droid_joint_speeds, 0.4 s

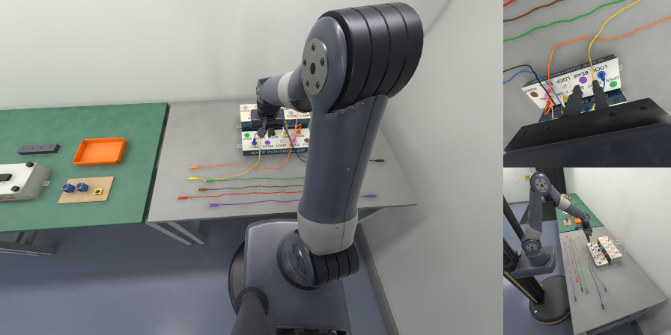R joints -16 32 96 -2 45 13, 490 117 160, 13 1 -99, -8 100 0, 23. Torso joints 531. Base. Camera 7 156 740, 50 1 -87, 3 -100 0

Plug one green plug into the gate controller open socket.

[-0.20, 0.05, -0.09, 0.06, 0.28, 0.84, 0.79, 0.000, 0.000, 0.000, 0.000]
